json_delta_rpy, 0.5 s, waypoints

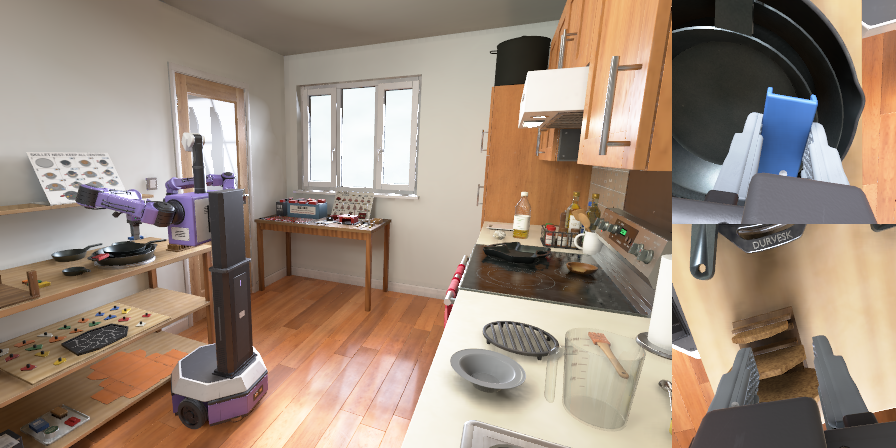R 430 -147 193, 5 26 -97, 98 -18 0, 44. L 393 124 142, 0 1 -100, -90 44 1, 33. Base. Camera -1265 1535 574, 34 -92 -19, -94 -34 0

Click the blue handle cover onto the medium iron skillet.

{"right": {"position": {"x": -0.2, "y": -0.2, "z": 0.2}, "rotation": {"roll": 0.1, "pitch": 0.0, "yaw": 0.0}}, "left": {"position": {"x": -9.1, "y": -129.1, "z": -7.9}, "rotation": {"roll": -0.6, "pitch": 0.3, "yaw": -3.2}, "grip": 0.25}}
